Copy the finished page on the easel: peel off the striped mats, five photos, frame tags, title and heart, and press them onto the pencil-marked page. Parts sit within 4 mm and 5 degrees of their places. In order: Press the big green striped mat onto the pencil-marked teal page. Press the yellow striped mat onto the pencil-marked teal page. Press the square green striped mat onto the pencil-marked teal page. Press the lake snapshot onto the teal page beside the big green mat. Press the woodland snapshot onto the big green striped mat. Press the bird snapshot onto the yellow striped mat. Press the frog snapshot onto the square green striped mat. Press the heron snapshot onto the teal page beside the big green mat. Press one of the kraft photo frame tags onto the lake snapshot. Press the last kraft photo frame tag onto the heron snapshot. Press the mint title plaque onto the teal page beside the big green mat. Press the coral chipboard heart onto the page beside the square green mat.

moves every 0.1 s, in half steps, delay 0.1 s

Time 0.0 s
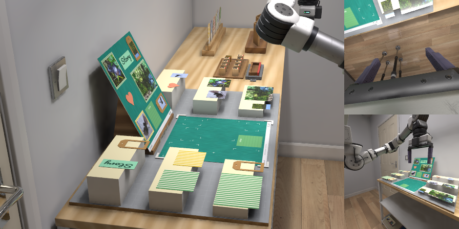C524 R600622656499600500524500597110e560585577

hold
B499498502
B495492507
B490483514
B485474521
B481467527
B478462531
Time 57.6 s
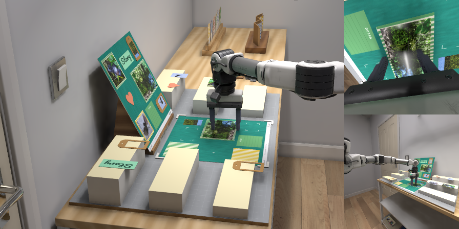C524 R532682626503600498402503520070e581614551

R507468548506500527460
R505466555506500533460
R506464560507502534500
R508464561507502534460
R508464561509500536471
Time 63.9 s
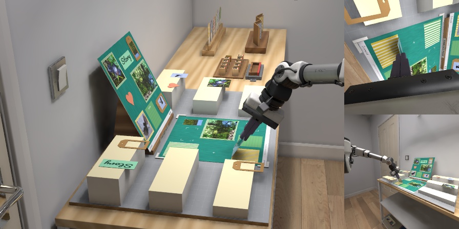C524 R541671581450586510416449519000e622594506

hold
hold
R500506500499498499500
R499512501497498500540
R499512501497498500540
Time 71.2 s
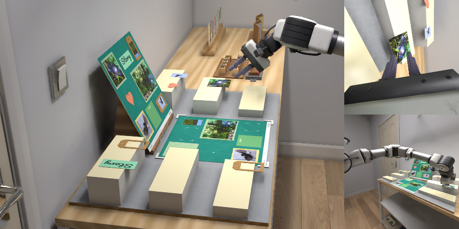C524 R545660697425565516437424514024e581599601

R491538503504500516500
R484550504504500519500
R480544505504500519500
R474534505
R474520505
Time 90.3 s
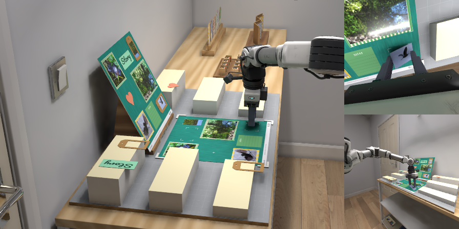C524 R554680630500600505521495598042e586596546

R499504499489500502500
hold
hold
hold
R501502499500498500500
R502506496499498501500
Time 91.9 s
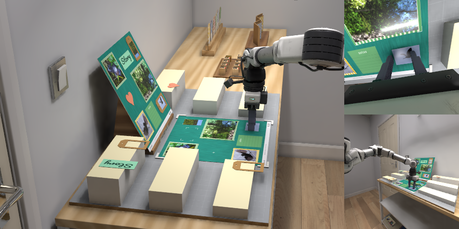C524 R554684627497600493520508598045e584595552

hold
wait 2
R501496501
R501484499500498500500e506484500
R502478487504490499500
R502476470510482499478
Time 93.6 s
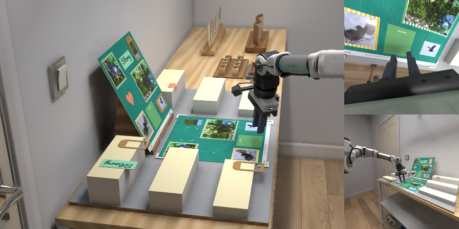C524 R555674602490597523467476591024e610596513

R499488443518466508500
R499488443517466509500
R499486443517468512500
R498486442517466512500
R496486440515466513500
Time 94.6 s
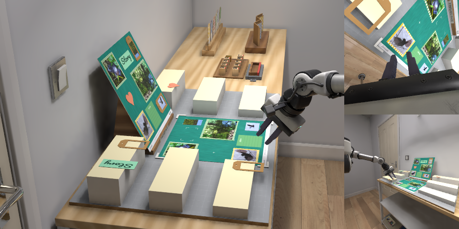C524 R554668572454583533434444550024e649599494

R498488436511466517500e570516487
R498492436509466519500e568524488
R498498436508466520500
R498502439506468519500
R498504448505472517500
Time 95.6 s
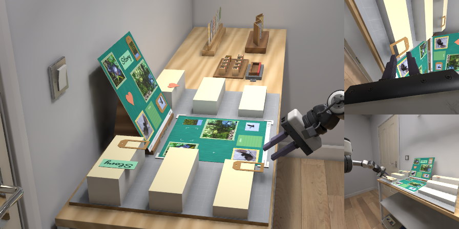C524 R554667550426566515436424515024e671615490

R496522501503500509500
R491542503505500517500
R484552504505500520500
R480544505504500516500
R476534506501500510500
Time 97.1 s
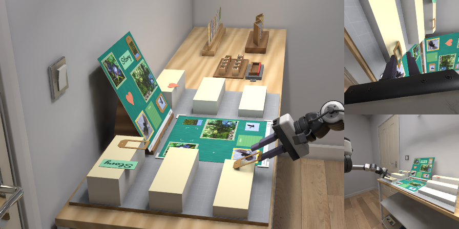C524 R545668552418555517447416512024e668629490

R500502500500500500476
hold
hold
hold
hold
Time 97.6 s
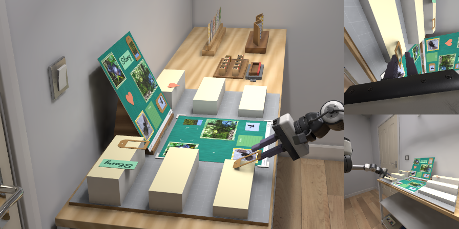C524 R545668552418555518447416512004e668629490

hold
hold
hold
R488484522500500497500
R476472547499500493500
R462476579498500489500
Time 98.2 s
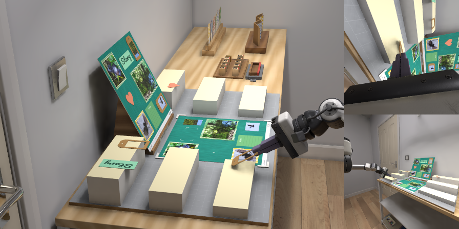C524 R543665556419556517445417513000e662627490

R456490596498500486500
R451496606496500484500
R451498606496500484500
R451500606496500484500
R451502606498500486500
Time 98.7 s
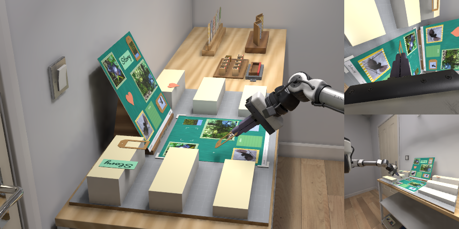C524 R531664581427567515435426515000e627623498

R451502606498500486500
R450502604498500486500
R451502603496500484500
R453504602496500484500
R454504597498500486500
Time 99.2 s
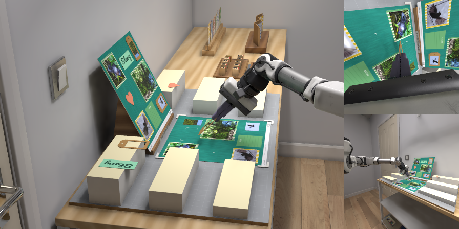C524 R519664607437576513426435516000e599619519

R456506593499500487500
R457506589498500489500
R459508591496500487500
R459508588496500487500
R460510586498500489500
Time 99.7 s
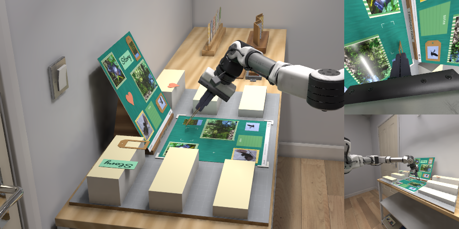C524 R508665631446583511419445518000e583617544

R465508574499500490500
R472506561499502493500
R483502535499500496500
hold
hold
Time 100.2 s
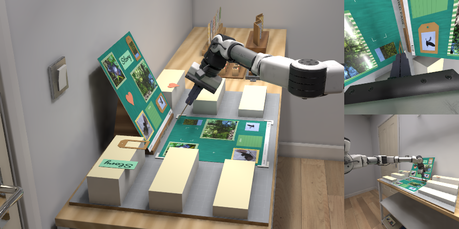C524 R502666643451586510415450518000e578618560

hold
hold
R499508501
R499516501501502501540
R499514501501502501540
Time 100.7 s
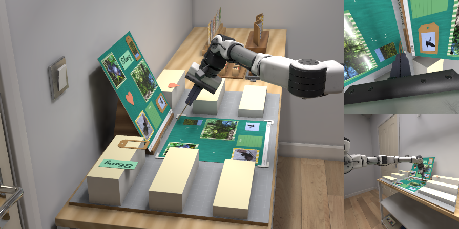C524 R502668644450586511416449518000e578618559

R500506500500500500540
R500500500500500500540
R500500500500500500540
R499500499500500500540
R500500500500500500526
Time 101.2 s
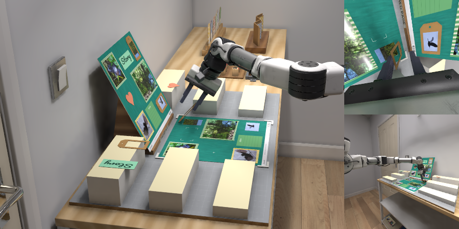C524 R502668643450586511416449518053e578619559

hold
R500500500499500499500
R504508499497500491500
R509518497495500483500
R511528498494500473500
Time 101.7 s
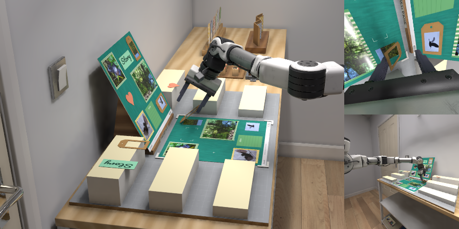C524 R503670643455589510413454519064e578619561

R511530498494500467500
R509530497491500464500
R507528499491500464500
R506526500491500464500
R506524497493500466500
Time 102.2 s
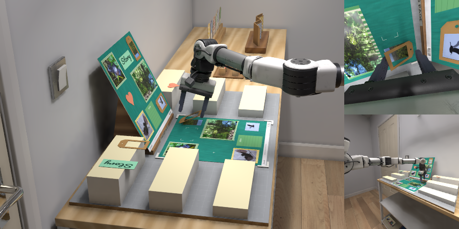C524 R505677643483599504404483521064e576621574

R504518499494500473500
R503512500495500480500
R501506499
R501504499499500496500
hold
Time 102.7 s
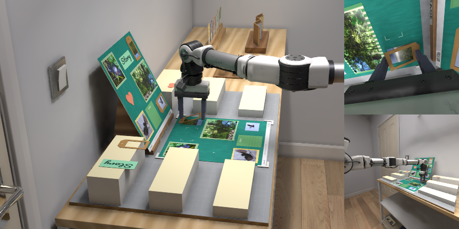C524 R505680643499600500402498522064e576623584

hold
hold
R500502500500498500500
R501504501499496499500
R503510503499496496500
R504512502497498494500
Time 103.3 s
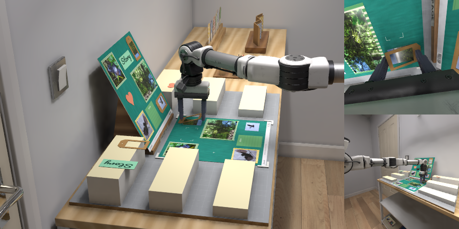C524 R506681643500600500402500520064e576623586

R504512499497500494500
R504506499499500496504
R506504500500500494500
R506504500
R504506499
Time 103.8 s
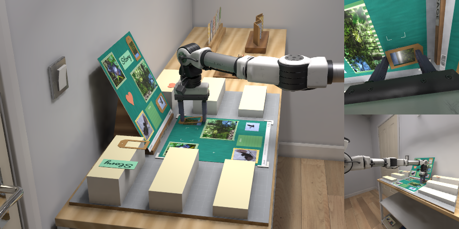C524 R507682643504600499402504520068e576624588

hold
R494498500500500503500
R489494502500500506500
R486496502501500507500
R487502504503500509500
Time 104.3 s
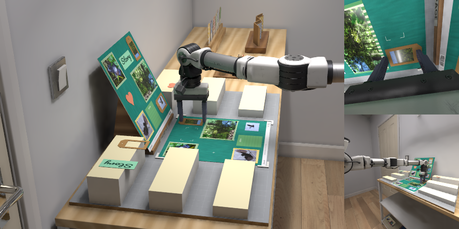C524 R505682643501600499402501520068e576623588

R490512501
R496516501
R500512500
R500510500
hold
hold
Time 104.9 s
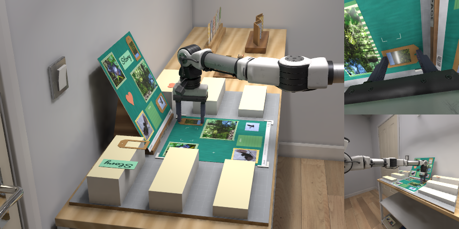C524 R504683643499600500402499520068e576624587

R499498501
R497484497499500501500
R490474474501500507500
R481468447504500516460
R470466421506500524460
R465464410506502527460
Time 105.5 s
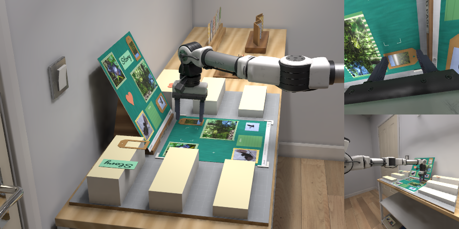C524 R501678637492600501402492520068e576621574

R462460404506500530460
R462460404507500529500
R464458402507500529500
R462458401506502530500
R464458402506502530500
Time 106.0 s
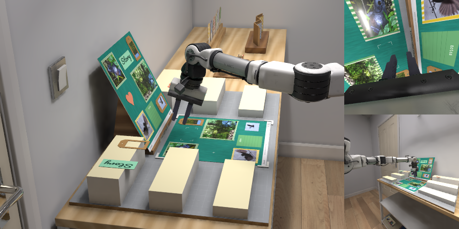C524 R492668612467594507408466519024e582617547

R464458402506500527500e537506419
R464458402507500529500e539508425
R464460402506500530500
R464464402506500530500
R464458405506500530500
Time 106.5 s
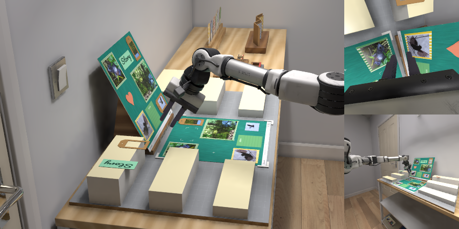C524 R483658588444582512419443517024e592618529

R465470404506500527500
R468480410506500527500
R472494423505500523500
R479506440504500519500
R487506466502500511500
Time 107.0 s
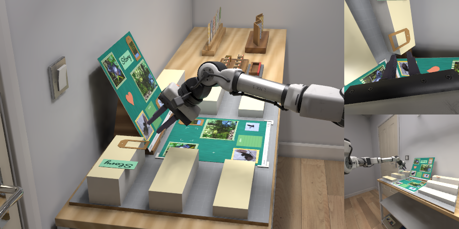C524 R475653566428567516434426514024e600624518

hold
hold
hold
hold
R496520501503500509500
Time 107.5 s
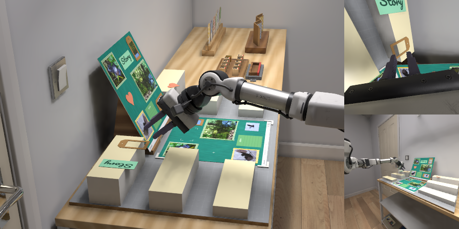C524 R474653563426565516437424514024e601625517

R490538501502500517500
R486550502502502520500
R480544505502502517500
R476534506502500511500
R474522508
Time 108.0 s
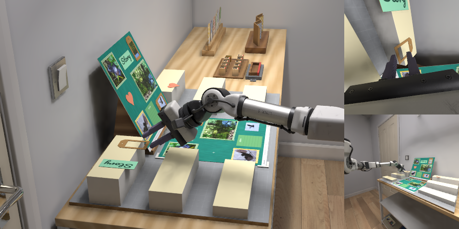C524 R471662564418555518447416513024e602635518

R481500504
R489484502
R494468500
R494458500
R493458501
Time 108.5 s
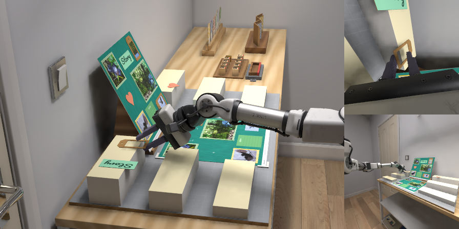C524 R467660565417553518448415512024e600632520

R491464503
R493478501
R497490500
hold
R500500500500500500475
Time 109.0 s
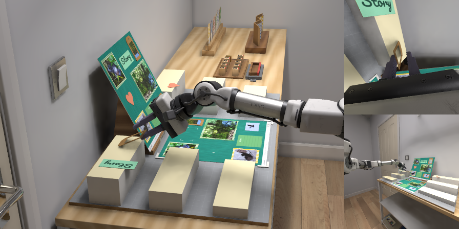C524 R466654565417553518448416512024e598629521

hold
hold
hold
hold
hold
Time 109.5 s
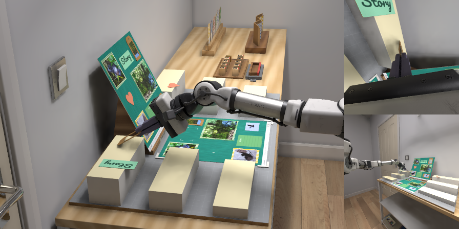C524 R466654565417553518448416512000e598629521

hold
hold
R518488513500490497500
R537476525500480494500
R555466539500472492500
R562468543500466489500
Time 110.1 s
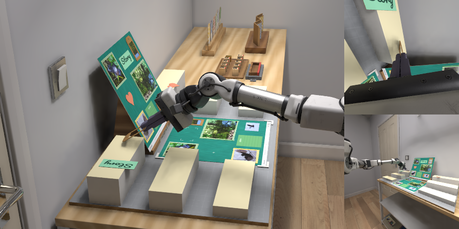C524 R472650569418556509444417506000e599626519

R566480548499462487500
R569492548499462487500
R570506549500462489500
R572514548502462487500
R572520551502464487500
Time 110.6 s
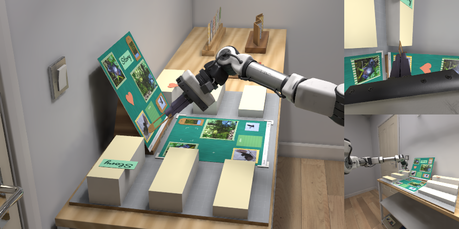C524 R489649581425564484438423486000e595621524

R570522549503464489500
R572524551503462489500
R573524552505462487500
R573522552505462487500e467496550
R575522551506464489500
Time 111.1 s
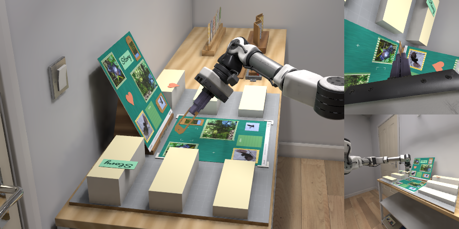C524 R507654593440571464439430463000e588621535

R575522551506464489500
R573524552507464490500
R570520552507462490500
R573520552509462492500
R575518554509462492500
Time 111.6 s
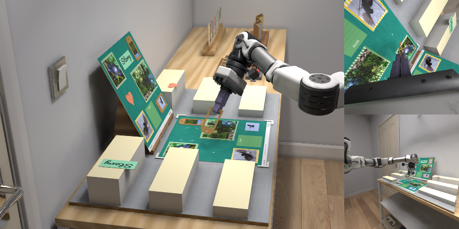C524 R526659606459578453449438440000e581624549

R575518554507464493500
R573518552507462493500e497354558
R572520553510462493500e501366559
R573514552512460495500e504404557
R573520555512464495500e500458550
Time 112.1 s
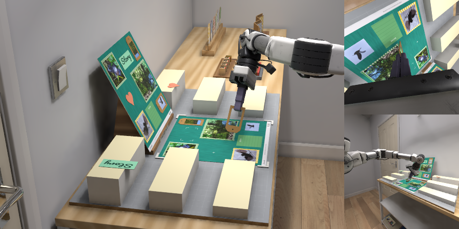C524 R545664619478583449469445423000e580600563

R558516545510470496500e501466543
R544510536509476497500e503470533
R526506519e504482519
hold
hold
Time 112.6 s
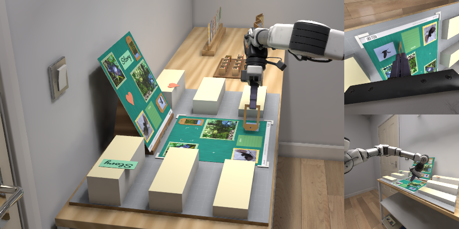C524 R554667627488586451482450416000e580595570

hold
hold
R500508500500498500500
R501514501500496500540
R501514501499498499540
R501506501500500500540
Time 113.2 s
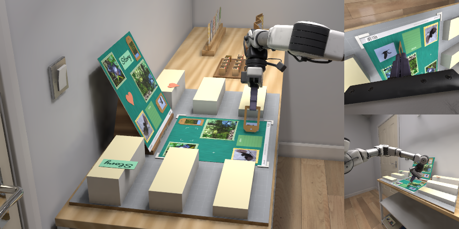C524 R554668627489586451483450415000e580596570

R500500500500500500540
R500498500500500500540
R500500500500500500532
hold
hold
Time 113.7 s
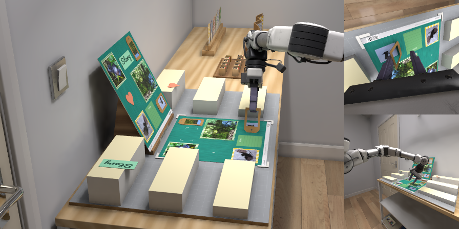C524 R554669627489586451483450415044e580596570

hold
hold
R500500500501500499500
R501508504509500497500
R501518507519500496500
